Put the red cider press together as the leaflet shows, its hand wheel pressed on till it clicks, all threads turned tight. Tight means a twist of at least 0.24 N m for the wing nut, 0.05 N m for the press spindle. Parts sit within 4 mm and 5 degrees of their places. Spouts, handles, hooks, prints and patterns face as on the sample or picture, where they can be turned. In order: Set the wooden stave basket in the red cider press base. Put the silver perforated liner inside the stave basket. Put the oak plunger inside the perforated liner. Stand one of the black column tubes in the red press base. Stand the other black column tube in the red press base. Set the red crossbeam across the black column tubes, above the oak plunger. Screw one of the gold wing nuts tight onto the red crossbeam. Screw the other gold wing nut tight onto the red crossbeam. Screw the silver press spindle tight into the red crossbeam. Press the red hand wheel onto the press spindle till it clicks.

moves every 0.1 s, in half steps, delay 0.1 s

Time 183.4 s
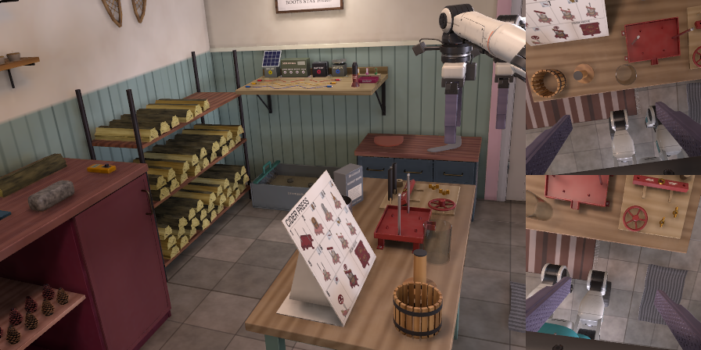C520 R666615618500600500540500592128e718561671 L609600554500600500540500592128e621545481

hold
B504500501
B515500504
B530500508
B544501512
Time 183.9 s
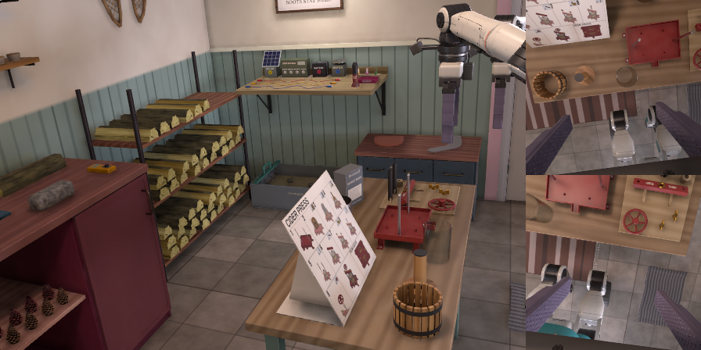C520 R662615619500600500539500592128e715561672 L606599555500600500540500592128e619545482

B554501515
B558501516
B558500516
B553500515
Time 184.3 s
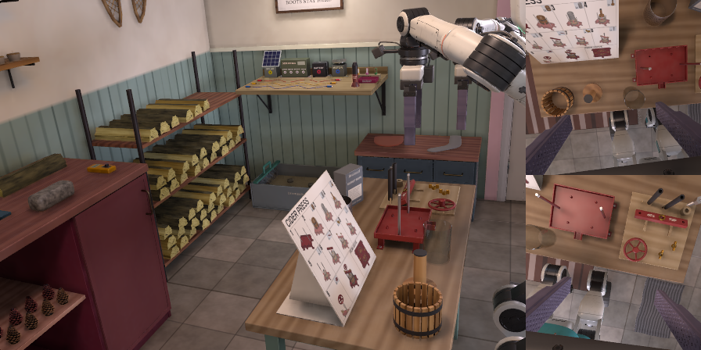C520 R640615625500600500536500593128e689561680 L586600558500600500536500593128e602545486

B544501512
B531501509
B517500505
hold
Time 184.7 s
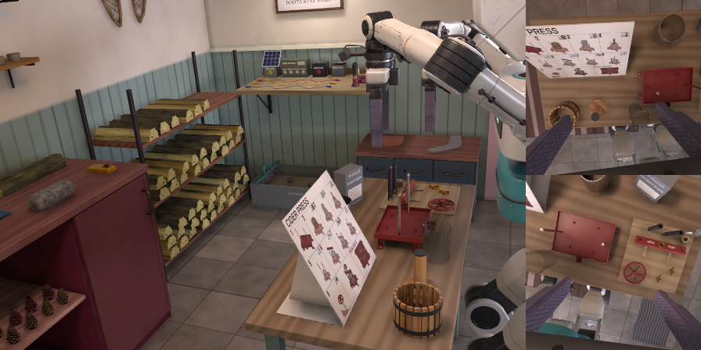C520 R617616630500600500532500595128e666561687 L566600561500600500532500595128e586545489

hold
hold
hold
hold
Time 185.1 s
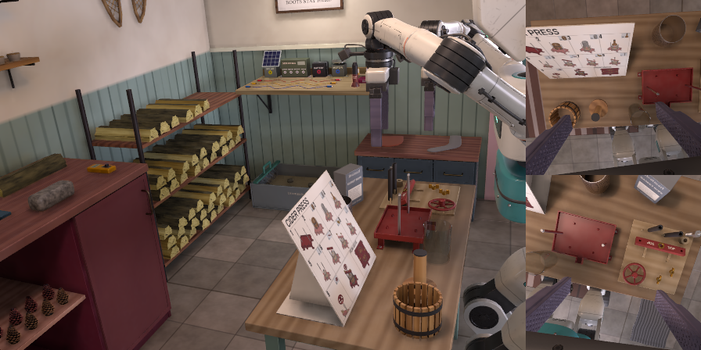C520 R618615630500600500532500595128e664561687 L566600561500600500532500595128e585545489

hold
hold
R504500509 L502508492
R510498522 L501518484
R516496544 L504534468
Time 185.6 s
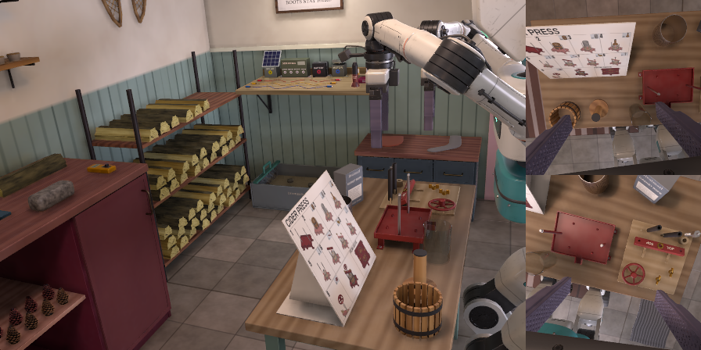C520 R618615631500600500532500595128e665562688 L566601560500600500532500595128e585545489

R522496564 L507550455
R531496580 L508564442
R537494591 L508572432e506536430
R534498586 L508578428e512538429
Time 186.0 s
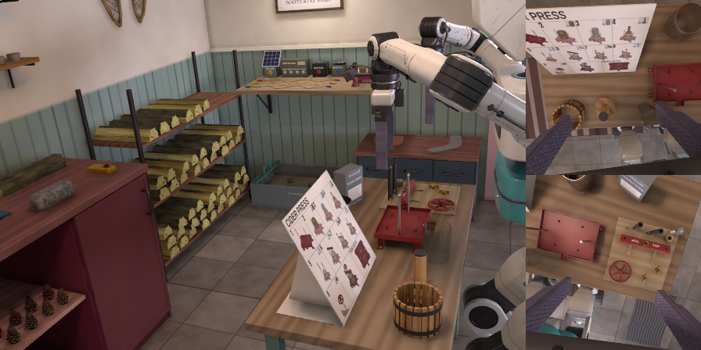C520 R623615643500600499532501595128e676569692 L567611551500600500532500595128e584551478

R528504571 L510578429
R518508551 L510578429
R510506531 L508576428
R505504513 L508578428
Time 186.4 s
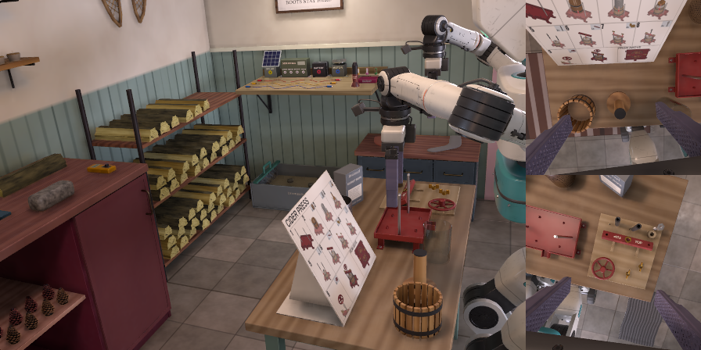C520 R629615659500600499532501595128e688577695 L569628536500600501532500595128e588561462

L511578427
R500500500 L511578427e541550441
L508578428e544552446
L508576430
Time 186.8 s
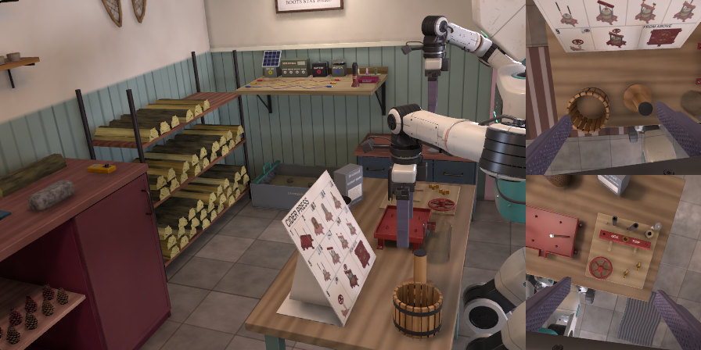C520 R629616661500600500532500595128e689578695 L572647518500600501532500595128e595573448

L510578433
L508570440
L506560452
L504542468
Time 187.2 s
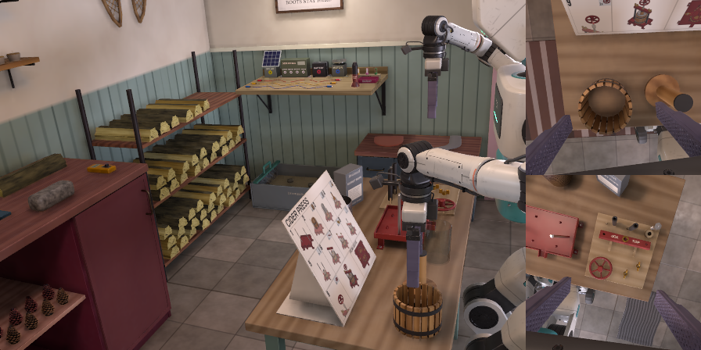C520 R629616661500600500532500595128e689578695 L573663504500600501532499595128e606586438

L502526482
L502512492
hold
hold
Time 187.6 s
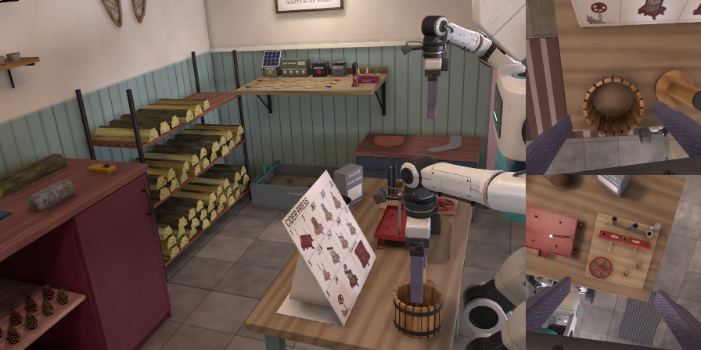C520 R629616661500600500532500595128e689578695 L574668501500600500532500595128e610589435

hold
L498510502
L498522502
L498536500e489508502
L500546500e491510504
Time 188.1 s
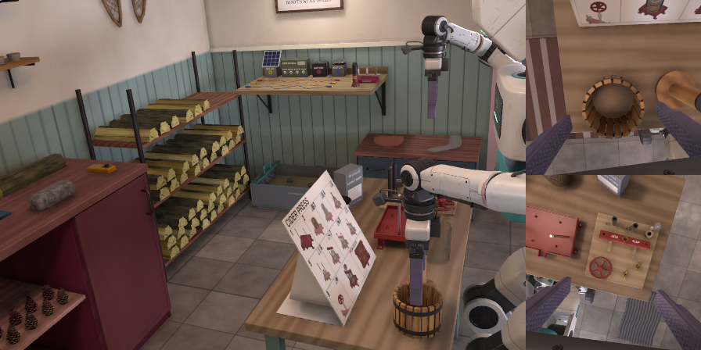C520 R629616661500600500532500595128e689578695 L574670501500600500532500595128e609589436

L500550498e489508506
L500548498e489506506
L500538500e489506504
L500526500500500500500e491506504
